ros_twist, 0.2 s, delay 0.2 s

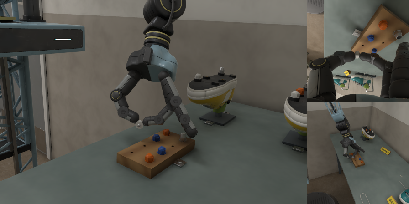R 511 83 869, 12 -43 -89, 94 35 -4, 10, tips 0 -19 158, 30 111 168, 0 14 161, -30 113 167. Camera 819 -349 1083, -52 80 -30, 83 55 6

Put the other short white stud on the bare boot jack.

twist: {linear: {x: 0.001, y: -0.016, z: -0.002}, angular: {x: 0.32, y: 0.30, z: 0.11}}
gripper: {position: 0.000}
thumb: {thumb_x: 0.000, thumb_y: 0.000, thumb_z: 0.000}
index: {index_x: 0.000, index_y: 0.000, index_z: 0.000}
middle: {middle_x: 0.000, middle_y: 0.000, middle_z: 0.000}
ring: {ring_x: 0.000, ring_y: 0.000, ring_z: 0.000}
